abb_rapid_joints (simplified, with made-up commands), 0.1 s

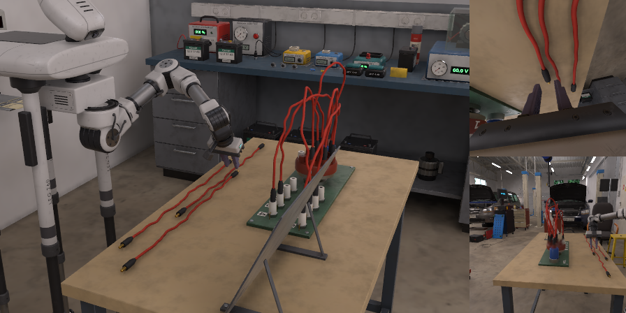R joints -83 114 91 126 94 96 50, 607 231 874, 1 51 -86, -100 3 1, 26. Torso joints 519. Base. Camera 1331 -1377 1566, -38 86 -35, 91 41 0
MoveAbsJ [-82.6,113.9,90.7,125.9,93.5,95.9,49.6], v10, fine, tool0;
g_MoveTo 26.5;
Set_torso [518.6];
Set_base [0.0,0.0,0.0];

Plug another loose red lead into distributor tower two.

MoveAbsJ [-82.6,113.6,91.3,125.9,94.1,95.6,49.6], v30, fine, tool0;
